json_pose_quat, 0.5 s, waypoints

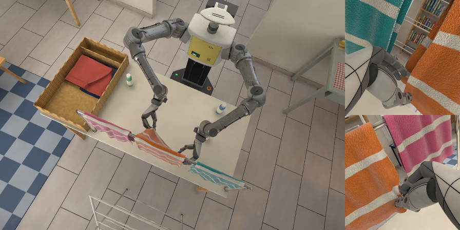R 804 -87 1033, 62 56 -54, 67 -74 0, 0, tips 17 42 136, 26 58 136, 8 58 137, -11 51 132. L 879 138 995, 54 -64 -54, -76 -65 1, 38, tips 14 -24 134, 24 -78 135, 6 -78 135, -11 -78 131. Base. Camera 1121 46 2218, -35 -5 -93, -39 92 10
{"right": {"position": [0.804, -0.087, 1.033], "rotation": [0.173, -0.820, -0.314, -0.447], "gripper": 0.000, "thumb": [0.017, 0.042, 0.136], "index": [0.026, 0.058, 0.136], "middle": [0.008, 0.058, 0.137], "ring": [-0.011, 0.051, 0.132]}, "left": {"position": [0.879, 0.138, 0.995], "rotation": [0.204, 0.797, -0.368, 0.434], "gripper": 0.038, "thumb": [0.014, -0.024, 0.134], "index": [0.024, -0.078, 0.135], "middle": [0.006, -0.078, 0.135], "ring": [-0.011, -0.078, 0.131]}, "base": [0.000, 0.000, 0.000]}

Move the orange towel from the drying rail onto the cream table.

{"right": {"thumb": [0.022, 0.080, 0.117], "index": [0.020, 0.037, 0.127], "middle": [0.005, 0.043, 0.129], "ring": [-0.011, 0.052, 0.131]}, "left": {"position": [0.881, 0.107, 0.995], "rotation": [0.203, 0.797, -0.368, 0.434]}}
